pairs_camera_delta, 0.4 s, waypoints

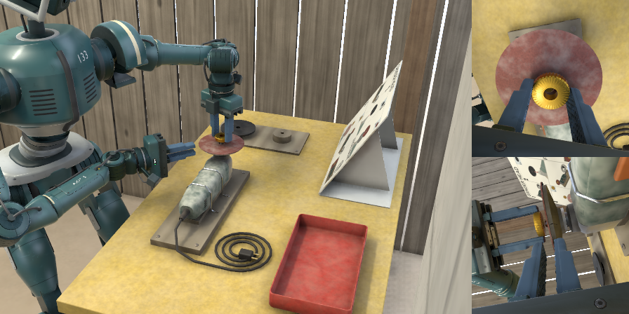R -122 -21 1511, 90 -21 38, -1 87 49, 11. L -38 -61 1530, -1 87 49, 74 33 -59, 38. Base. Camera 858, 0 -87 -49

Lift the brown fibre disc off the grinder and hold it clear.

R: rotation rx=+0.0 ry=+0.0 rz=+0.1 | L: position x=+1 y=-13 z=+1 rotation rx=+0.0 ry=+1.2 rz=+0.6 grip=-38 | base forward=+0 left=+0 turn_left=+0.0
